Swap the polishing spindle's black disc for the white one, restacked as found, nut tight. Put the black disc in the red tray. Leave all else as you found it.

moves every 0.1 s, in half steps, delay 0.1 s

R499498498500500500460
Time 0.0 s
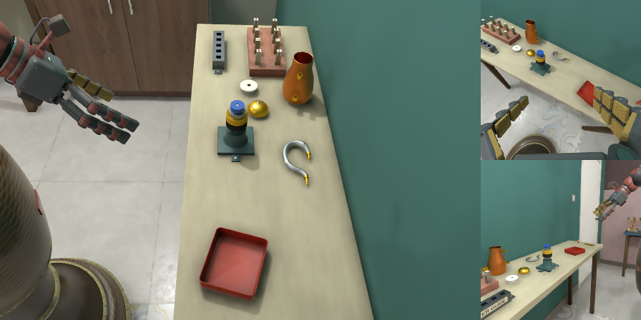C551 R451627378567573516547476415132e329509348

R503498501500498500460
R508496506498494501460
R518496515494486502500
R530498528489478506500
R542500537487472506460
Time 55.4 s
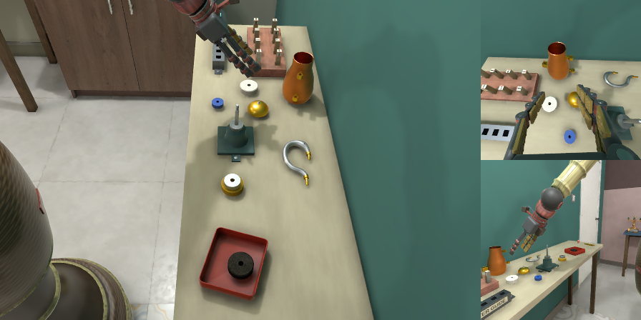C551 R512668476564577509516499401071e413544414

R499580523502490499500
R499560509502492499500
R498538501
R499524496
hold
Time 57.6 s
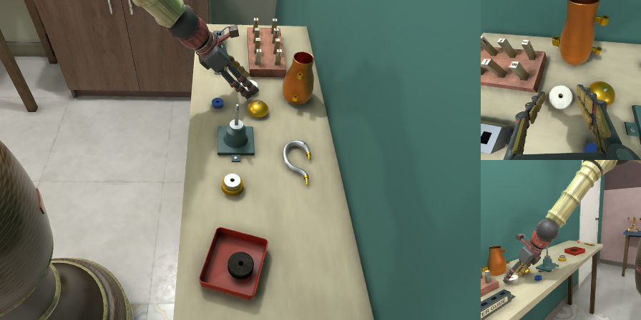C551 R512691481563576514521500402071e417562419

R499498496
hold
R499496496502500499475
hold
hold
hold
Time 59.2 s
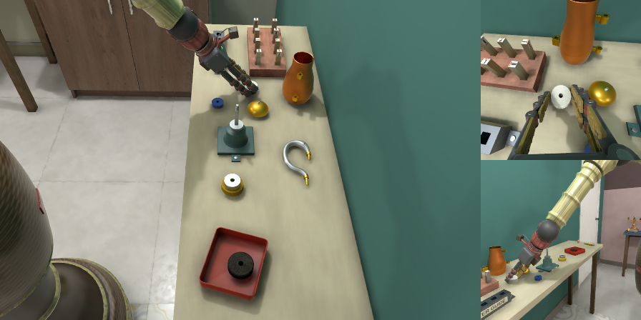C551 R512691481563576514521500402048e417562419

R497440491500502500500
R495418479500506500500e489446485
R493402460500508500500e482436472
R488402439500510500500
R487408422500510500500
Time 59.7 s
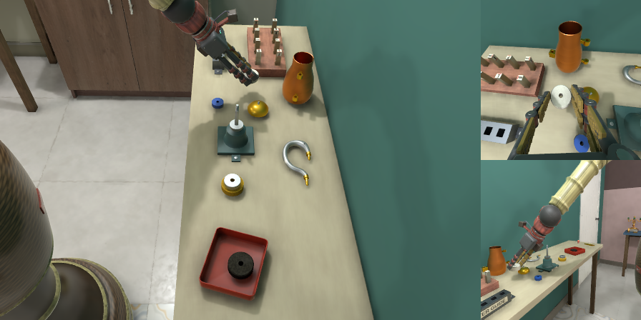C551 R510670472564576511516501401048e412547412

R485418412498510501500
R484430402498510501500
R482440396499512503500
R482450390499512503500
R482456390500512500500
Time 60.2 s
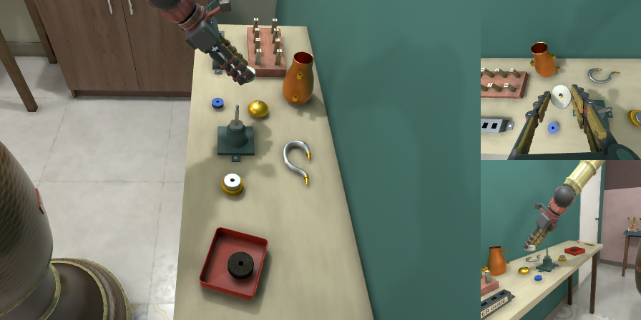C551 R506656450564577506509500400048e404530397

R482468390500510500500
R481480394498510501500
R485498418498508501500
R490516444
R494522470
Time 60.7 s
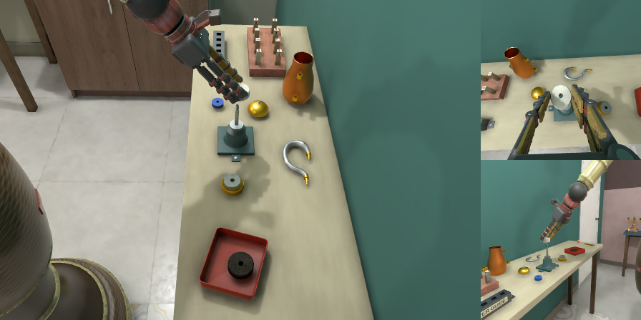C551 R502653429564577502502500400048e398525386

R498518488
R499508496500502500500
hold
hold
hold
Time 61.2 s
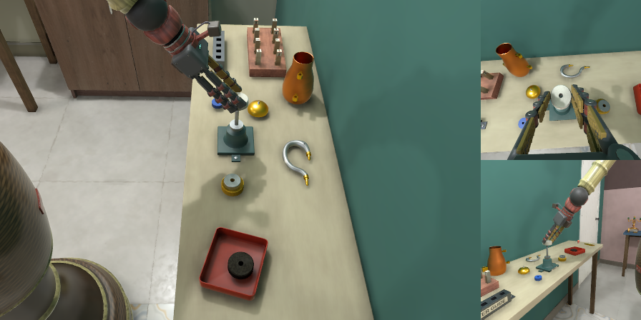C551 R502656427564577501501500400048e399527386

hold
R499498498
R499502498
R499506498
R499512496
R499522496
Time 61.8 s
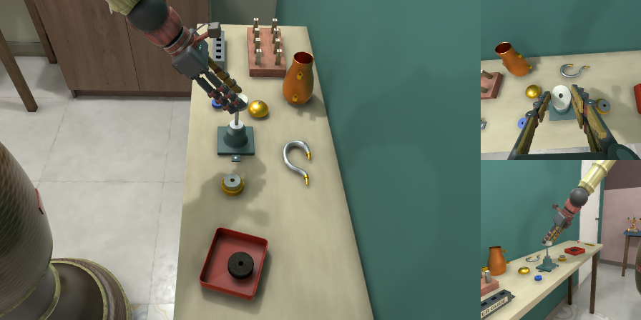C551 R503658428564577501501500400048e399528386

R499534496
R499544496
R499550496
R496552495
R496544495500500500497
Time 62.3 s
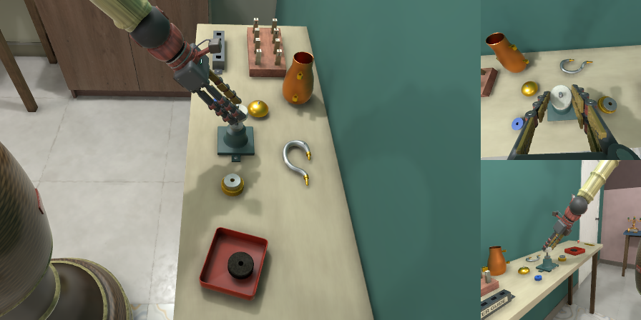C551 R503669428564577501501500400050e402536388

R497528497
R499516496500500500520
R499506496
hold
hold
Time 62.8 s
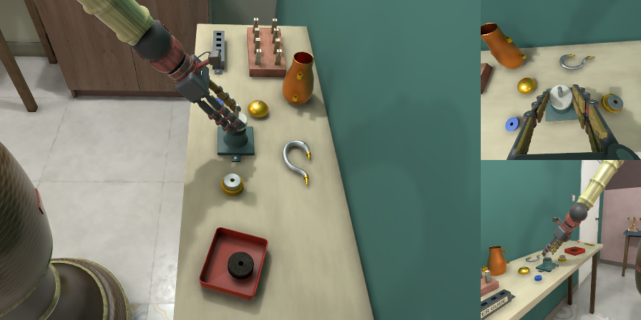C551 R503674428564576501501500400053e403540389

hold
hold
hold
hold
hold
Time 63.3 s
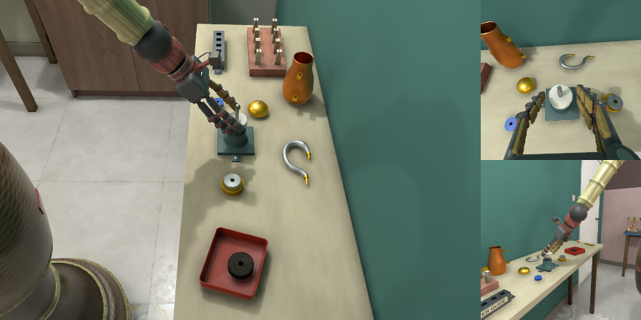C551 R503674427564577501501500400071e403540389

hold
R497482499
R499466496
R499434496
R498414488500502500500
R500408462500506500500
R497426429499510503500
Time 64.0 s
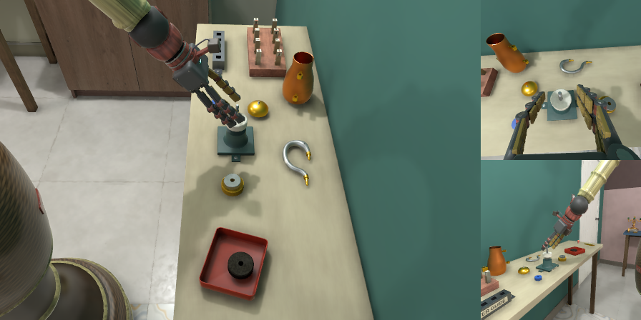C551 R502659425565576500500500400071e399528385

R498462399499512503500
R497496385501514502500
R497534383501514502500
R497558396499514503500
R495580417498514501500
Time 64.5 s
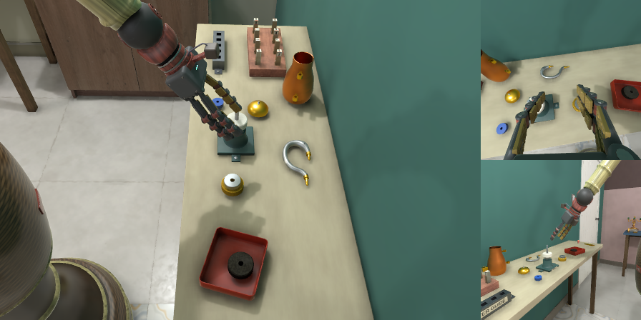C551 R502658401563578494490501400071e397527375

R496588438500514500500
R495582461500510500500
R497564480500508500500
R497544492
R497526497
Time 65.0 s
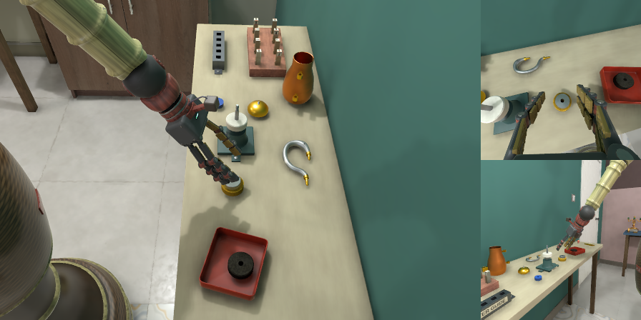C551 R501679390561578488481500402071e402540374

hold
hold
hold
R499498498
hold
